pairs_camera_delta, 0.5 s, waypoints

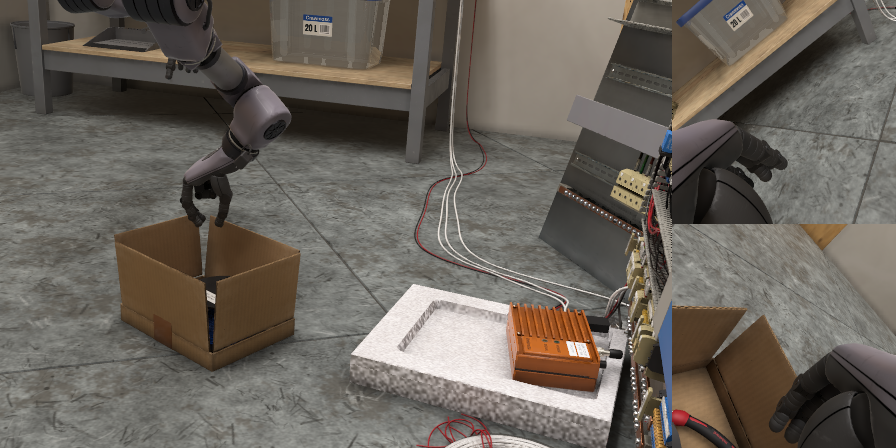R -224 -9 1416, 0 89 46, -98 -10 19, 20, tips 15 29 124, 22 64 125, 5 65 125, -11 40 66, -27 38 60. L -381 -375 1969, -5 94 34, -30 31 -90, 96, tips 15 12 123, 26 -105 124, 5 -106 125, -16 -106 122, -40 -102 103. Base. Camera 662, 5 -94 -34

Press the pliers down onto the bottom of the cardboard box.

R: position x=+3 y=-60 z=-21 grip=-1 thumb thumb_x=+1 thumb_y=+0 thumb_z=+0 index index_x=+0 index_y=+1 index_z=+0 middle middle_x=+0 middle_y=+1 middle_z=+0 ring ring_x=+0 ring_y=+0 ring_z=+0 little little_x=+0 little_y=+0 little_z=-1 | L: position x=+0 y=+0 z=+0 | base forward=+0 left=+0 turn_left=+0.0
